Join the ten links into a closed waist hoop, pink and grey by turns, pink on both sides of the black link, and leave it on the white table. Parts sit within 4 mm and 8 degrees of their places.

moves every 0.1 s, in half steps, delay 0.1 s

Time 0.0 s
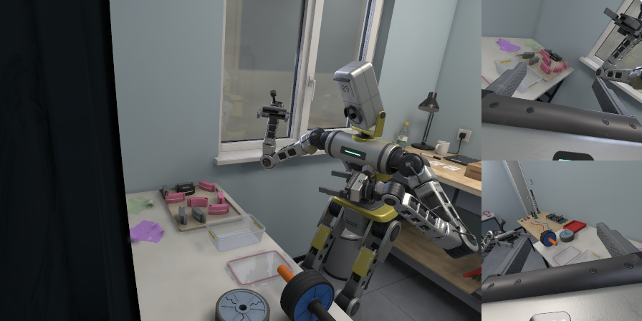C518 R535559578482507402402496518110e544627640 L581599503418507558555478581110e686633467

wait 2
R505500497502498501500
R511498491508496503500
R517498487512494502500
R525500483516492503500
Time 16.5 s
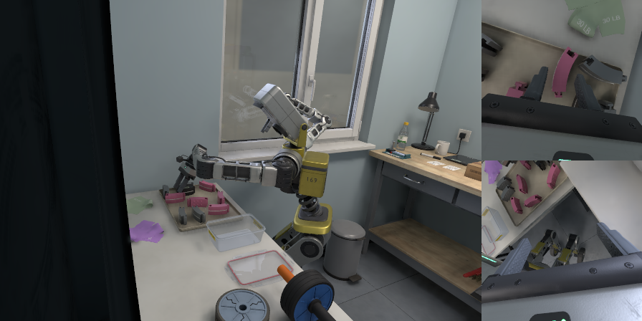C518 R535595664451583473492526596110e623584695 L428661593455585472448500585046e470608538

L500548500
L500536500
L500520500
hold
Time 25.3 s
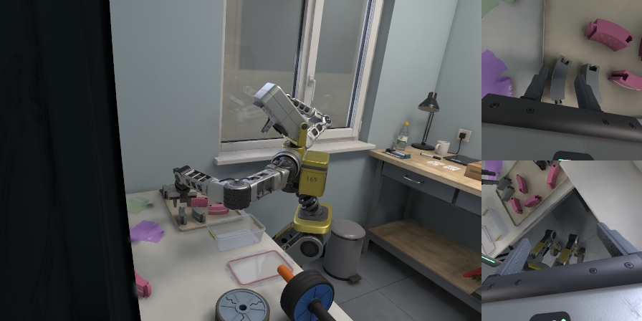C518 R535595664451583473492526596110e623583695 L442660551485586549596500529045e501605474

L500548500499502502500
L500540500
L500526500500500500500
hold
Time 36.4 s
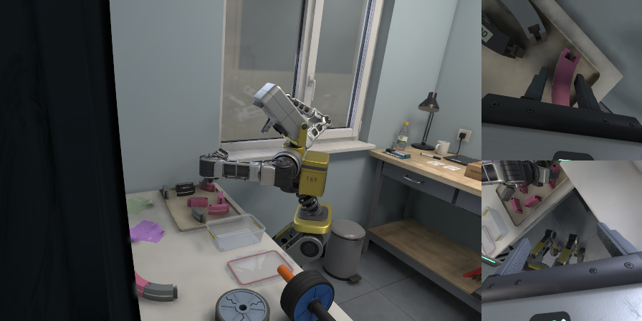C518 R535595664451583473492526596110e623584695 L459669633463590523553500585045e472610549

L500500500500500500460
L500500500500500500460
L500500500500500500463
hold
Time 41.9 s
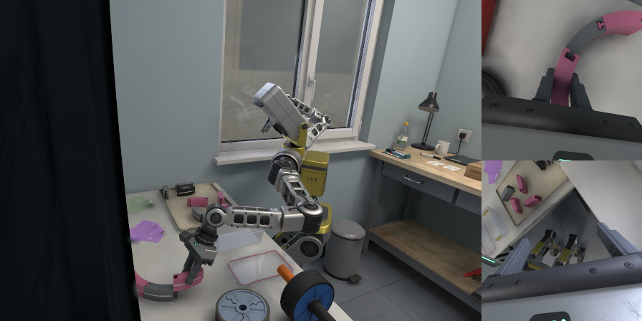C518 R535595664451583473492526596110e623584695 L466663438463590476446501584026e558614461

L500534500e497512501
L500526500e500504500
L500518500
L499508502
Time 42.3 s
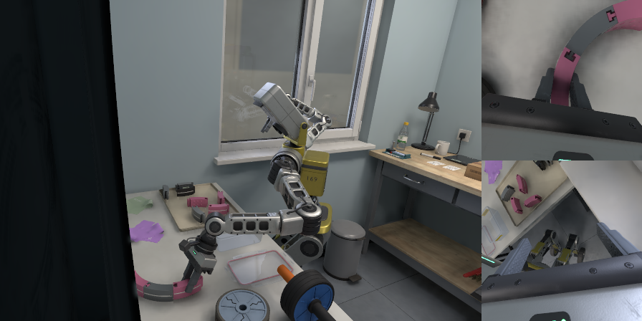C518 R535595664451583473492526596110e623584695 L466669438463590476446501584026e558616462

hold
hold
hold
L500502500500500500516
hold
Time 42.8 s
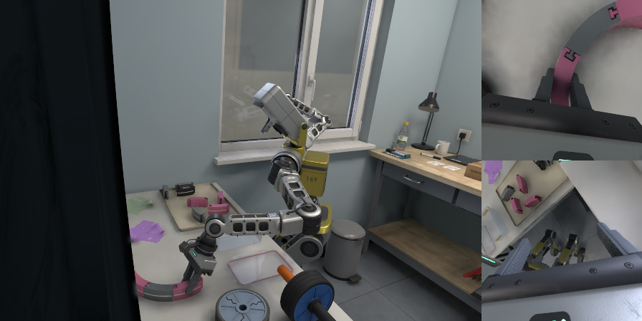C518 R535595664451583473492526596110e623584695 L466670438463590476446501584033e558616462

hold
hold
L500488500
L500470500
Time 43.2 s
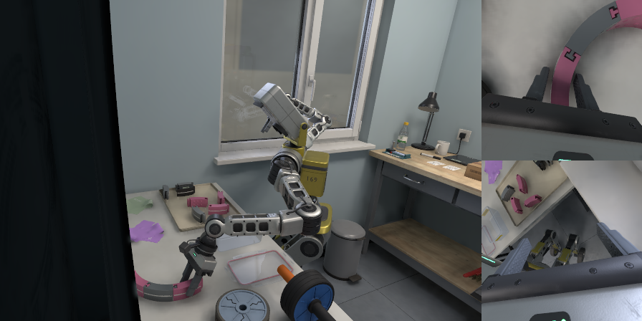C518 R535595664451583473492526596110e623584695 L466669438463590476446501584042e558616462

L499446510500504500500
L497420528500510500500
L493422559500522500503e500498500
L490448594500536500500e502502501
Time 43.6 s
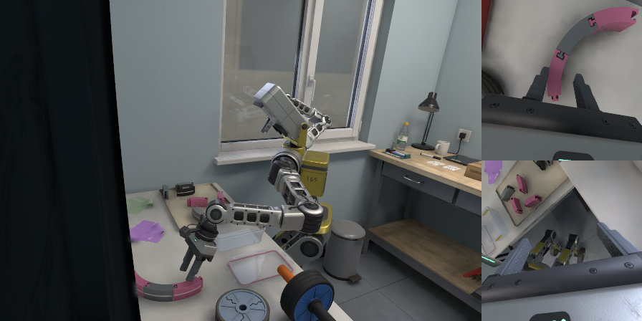C518 R535595664451583473492526596110e623584695 L466655445461590479454501589045e558614461

L487474618500544500500e500506500
L488492627501548498500e494502498
L487500628503550499500e484498497
L487502628503548499500e474498496
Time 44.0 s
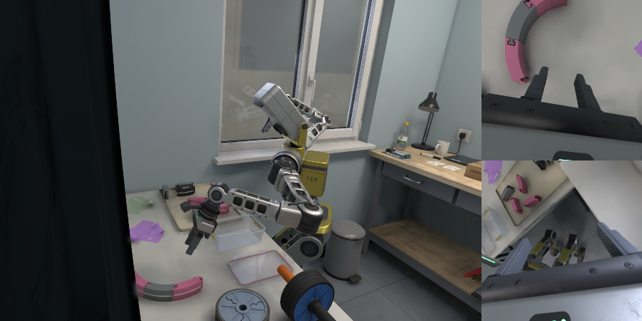C518 R535595664451583473492526596110e623583695 L463652471457590493487501599045e557614461

L489500629502548501500e463496496
L489500629500548500500e453492495
L491502630500548500500e447492495
L489500629502550501500
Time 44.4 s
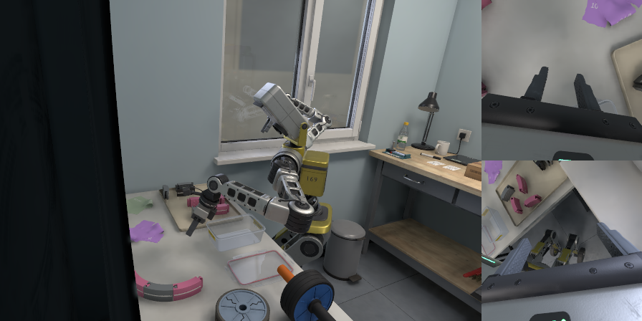C518 R535595664451583473492526596110e623583695 L461652499457590509522501598045e547613460

L490500627502550501500
L492500628501550498500
L494500628501552498500
L494500628502554501500
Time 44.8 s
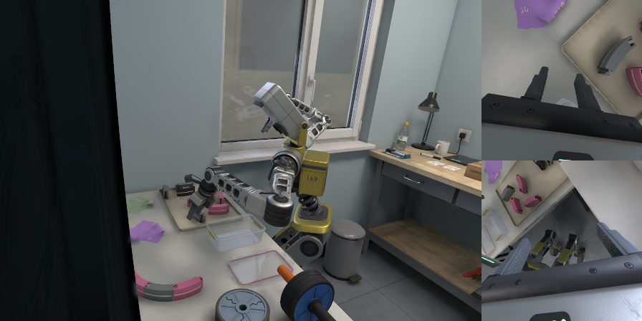C518 R535595664451583473492526596110e623583695 L459652527464590524557500582045e529608462

L494502622502552501500
L494508616502544501500
L496512596502532501500
L497514566500520500500
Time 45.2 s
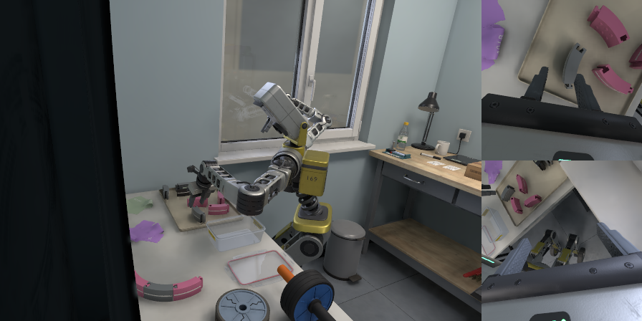C518 R535595665451583473492526596110e623583695 L458653551474590535580500560045e509605469

L496510537500510500500
hold
L499500502
hold
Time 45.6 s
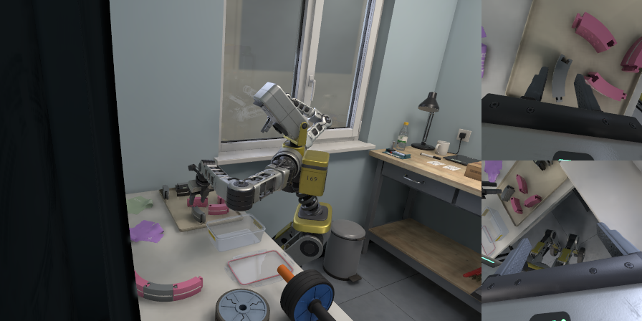C518 R535595664451583473492526596110e623583695 L458655556476590536583500556045e504604472

hold
L500516500
L500534500
L500548500
L501552498
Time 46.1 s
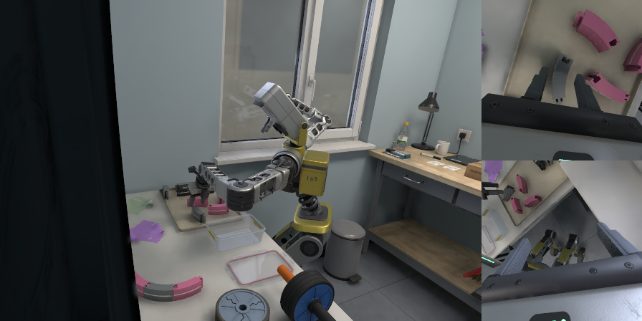C518 R535595664451583473492526596110e623583695 L458659556476590536583500556045e504606472

L503546499
L502536501
L500520500
hold
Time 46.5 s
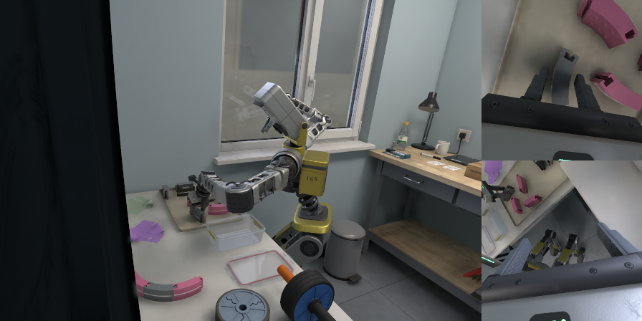C518 R535595664451583473492526596110e623583695 L458668556476590536583500556045e503607472

L500500500
L500500500500500500460
L500500500500500500460
L500500500500500500460
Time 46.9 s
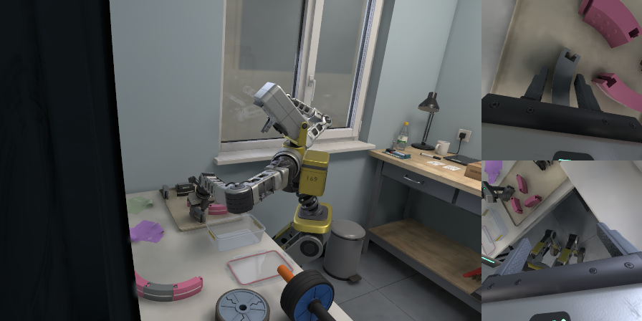C518 R535595664451583473492526596110e623583695 L458669556476590536583500556027e503607472

hold
hold
hold
L500480500
L499458497502498501500
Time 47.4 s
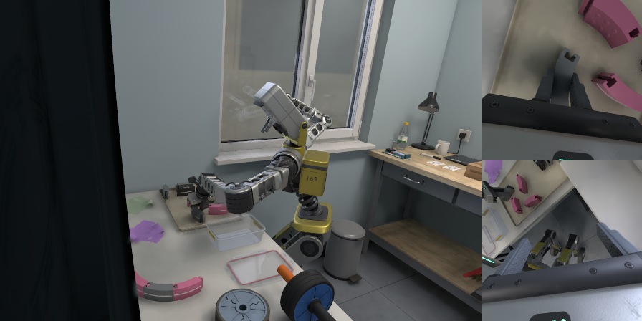C518 R535595664451583473492526596110e623583695 L458667556476590536583500556026e504607472

L495430482502490501500
L490416459500478500500
L481436424500458500500
L473468395500440500500
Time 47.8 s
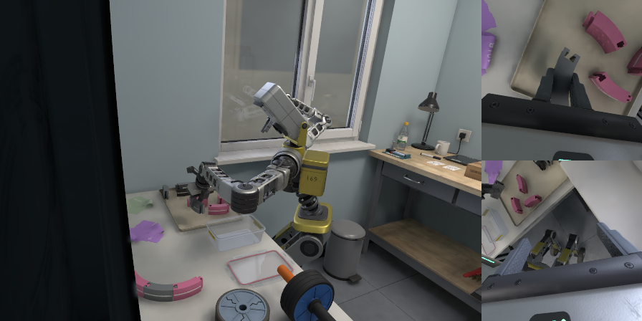C518 R535595665451583473492526596110e623583695 L455652547469590532572500569026e511605468

L475490378500432500500
L479498377498432499500e562514476
Re498502499 L487500378498432499500e559518481
L497500381500430500500e559518486
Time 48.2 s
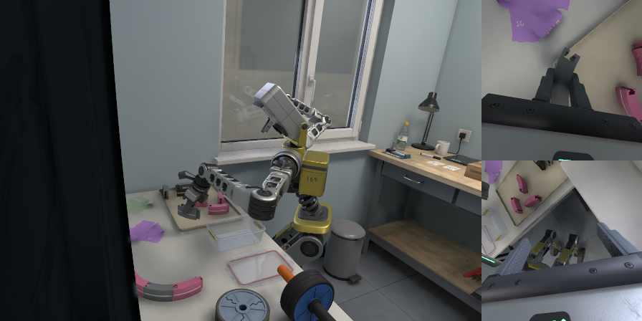C518 R535595664451583473492527596110e623584695 L451651521458590513529500596026e525608463

L509500383500430500500
L518502386498430499500
L530500390498432499500
L539500395500432500500
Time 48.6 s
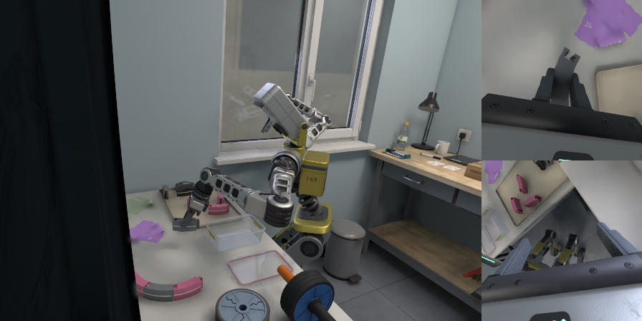C518 R535595664451583473492526596110e623584695 L455651496457590490478500597026e537610460

L549502400500430500500e556514497
L558504405500430500500e550516502
L571504412500432500500e556512503
L580506417499432497500e558508504
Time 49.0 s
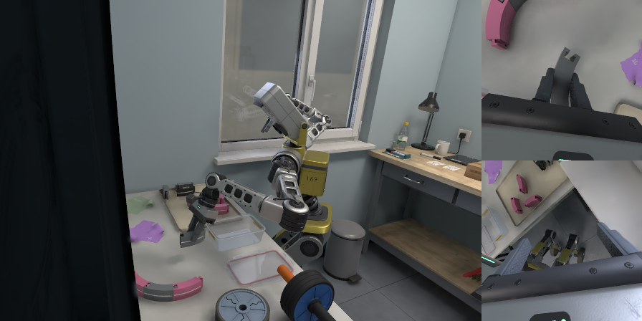C518 R535595664451583473492526596110e623584695 L467652475467590471432499574026e550613460

L577508418498436499500e556510508
L566514421500446500500e554508509
L545518435500464500500e537506508
L524514453500480500500e522502505
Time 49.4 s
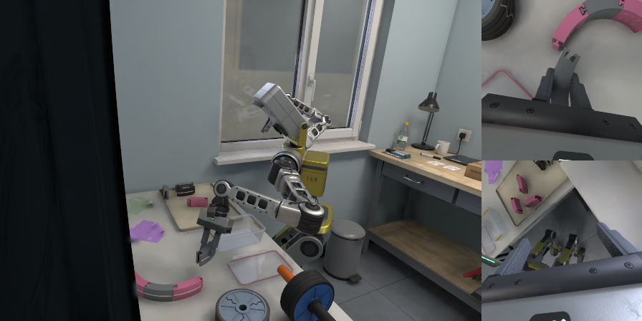C518 R535595664451583473492526596110e623584695 L481655459481590461409499542026e561615462

L509508478500492500500e508500502
L502502492e499504502
L500500500e497504501
Le500498500
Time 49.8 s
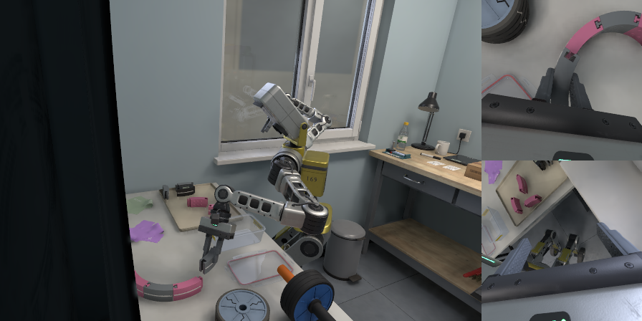C518 R535595664451583473492526596110e623583695 L483656456483590460408500538026e562616462

hold
hold
hold
hold
L492504493501498498500
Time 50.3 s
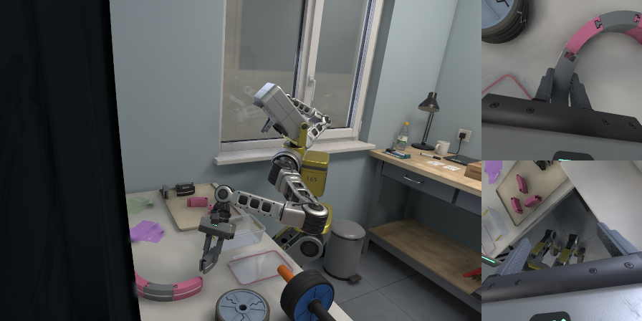C518 R535595664451583473492526596110e623584695 L483656456483590460408499539026e562615462

L485508487501498496500
L489512488
L496514494
L500514500
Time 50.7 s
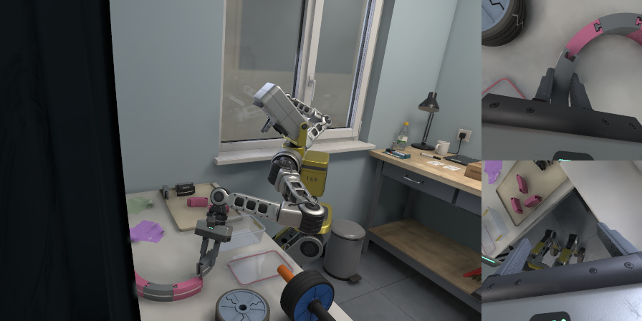C518 R535595664451583473492526596110e623584695 L480658454485590460407501538026e559614462

L500518500
L500526500
L500530500
L500534500e502506501
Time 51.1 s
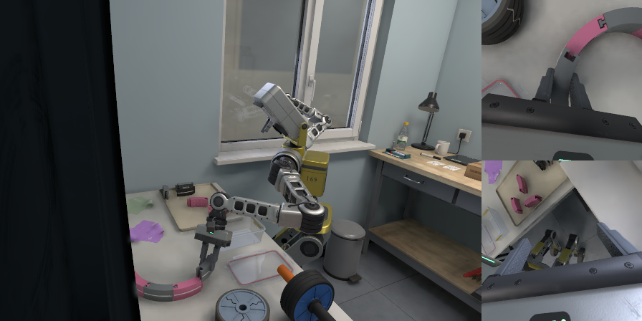C518 R535595664451583473492526596110e623584695 L480664454485590460407501538026e560614462

L498534499e500506500
L498528499e500504500
L500518500
L500508500
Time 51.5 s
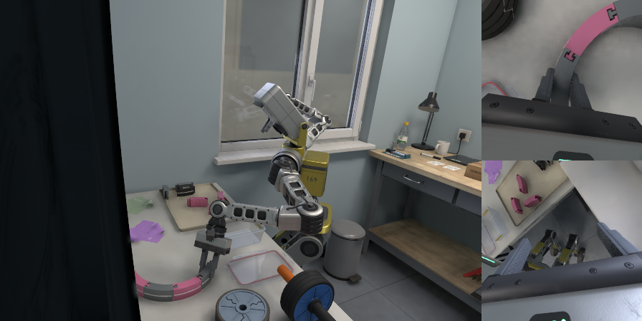C518 R535595664451583473492526596110e623583695 L480670454484590460407501538026e559615462

hold
hold
L502502501500500500516
hold
hold
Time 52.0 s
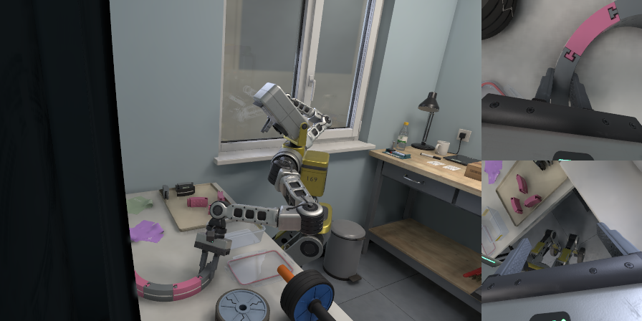C518 R535595664451583473492526596110e623584695 L480670454484590460407501538041e560615462

hold
L498488499
L498470499
L497444510501508498500
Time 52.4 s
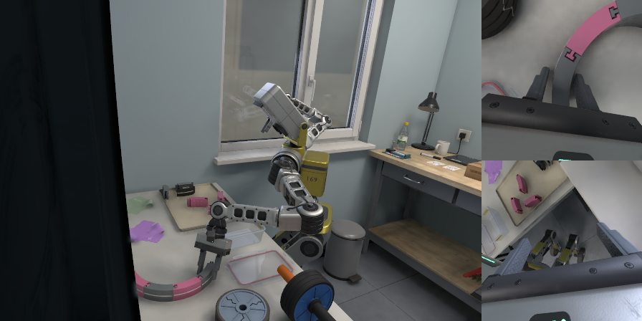C518 R535595664451583473492526596110e623584695 L480668453484590460407501538042e560615462

L494418525501520498500e500502500
L490420545502538501500
L485450565502556501500
L481480576501568498503
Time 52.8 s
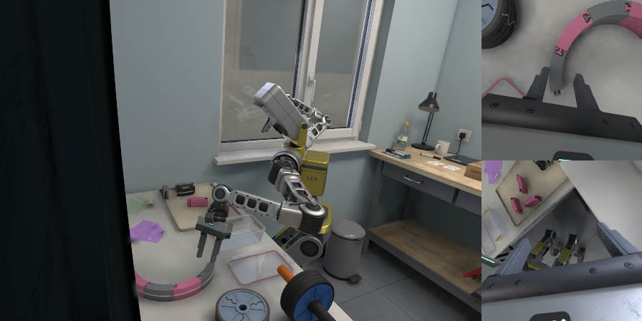C518 R535595664451583473492526596110e623583695 L479653460477591465417500556042e561615462

R500500500 L482494582501572498500e504504501
L481498584503572499500e500508500
L483500585503570499500e492508499
L483500585501570498500
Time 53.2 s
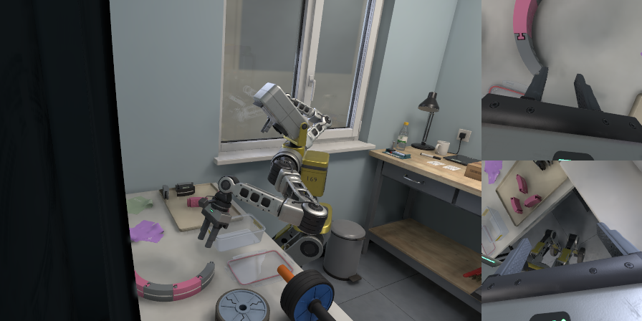C518 R535595664451583473492526596110e623584695 L475652478463591482457501590045e560616462

L485502585501570498500
L488502589501570498500
L490500594503570499500e464500495
L495500599501572498500e458500493
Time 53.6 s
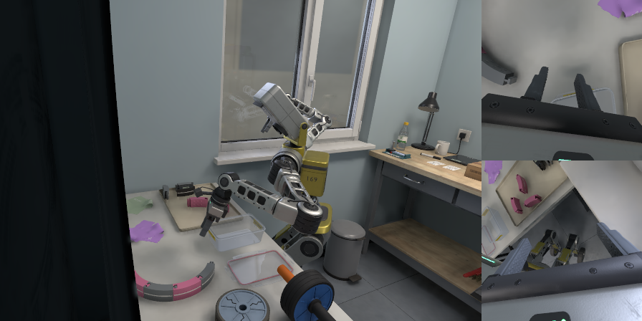C518 R535595664451583473492526596110e623584695 L472652497460592502508501600045e554615461

L496500604500572500500e440492497
L497500611501570498500e425484497
L501500618501570498500
L504500623499568497500
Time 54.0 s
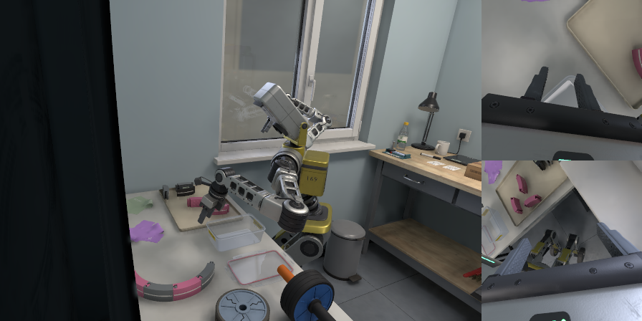C518 R535595664451583473492526596110e623584695 L471652520468592522557500582045e538612460

L505500626499566497500
L509500627501560498500
L511500626500552500500
L516500625498540499500e376470565
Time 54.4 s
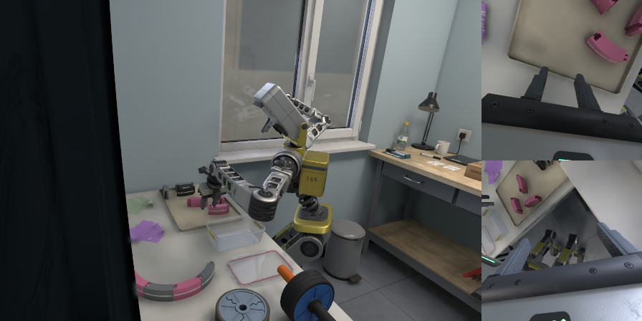C518 R535595664451583473492526596110e623584695 L473652548483593533588500547045e512605467

L518500626498530499500e379468580
L520498624498520499500e388468592
L525500624498510499500e398468607
L523502621500508500500e413474612
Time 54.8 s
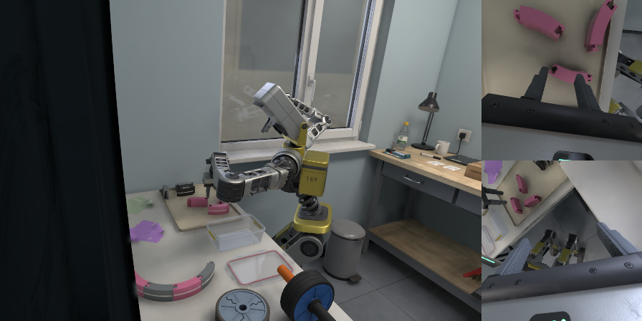C518 R535595664451583473492526596110e623584695 L477652574490594533596500528045e487598487

L520508614500510500500e429484614
L515512595501512498500
L507514568500512500500
L502510539500508500500
